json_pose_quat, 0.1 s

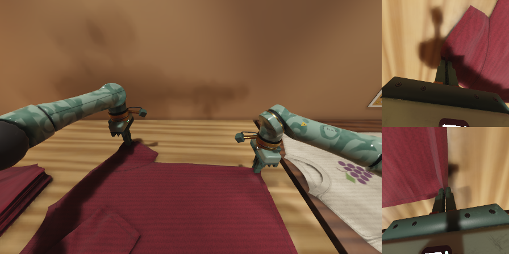R 554 -241 30, 0 -1 -100, 100 1 0, 5. L 675 267 53, 1 0 -100, -100 0 -1, 4. Base. Head 0 36. Camera 211 0 462, 81 0 -58, 0 -100 0
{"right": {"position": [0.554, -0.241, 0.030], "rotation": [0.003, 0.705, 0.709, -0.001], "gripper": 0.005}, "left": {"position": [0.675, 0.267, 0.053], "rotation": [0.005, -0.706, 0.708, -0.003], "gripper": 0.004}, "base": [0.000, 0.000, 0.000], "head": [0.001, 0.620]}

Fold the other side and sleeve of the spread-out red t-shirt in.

{"right": {"position": [0.549, -0.240, 0.041], "rotation": [0.018, 0.705, 0.709, 0.014], "gripper": 0.000}, "left": {"position": [0.660, 0.267, 0.080], "rotation": [0.016, -0.706, 0.708, -0.014], "gripper": 0.003}}
